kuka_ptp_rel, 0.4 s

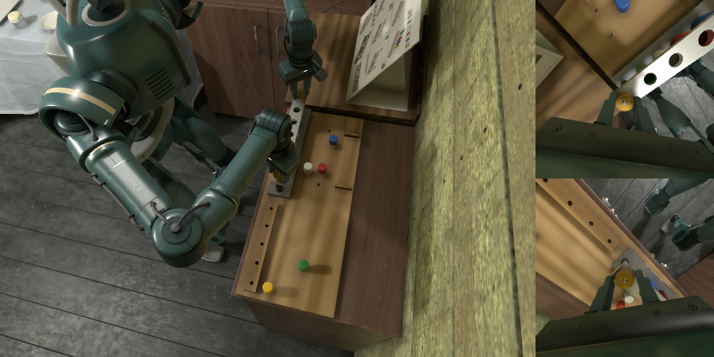R joints 84 37 -92 111 -97 86 -163, 407 -115 116, 0 1 -100, -84 54 0, 38. L joints 89 46 -99 114 -94 82 -165, 407 171 116, 0 0 -100, -80 -60 0, 28. Torso joints 399. Base. Camera 543 -554 917, -18 46 -87, 97 24 -7

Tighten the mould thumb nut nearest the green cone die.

R: PTP_REL {A1 -0.04, A2 0.00, A3 0.01, A4 -0.06, A5 0.02, A6 -0.06, A7 -1.59}
R: GRIP(0.4)
L: PTP_REL {A1 -0.03, A2 0.00, A3 0.01, A4 -0.02, A5 -0.02, A6 -0.01, A7 -1.47}
L: GRIP(43.4)
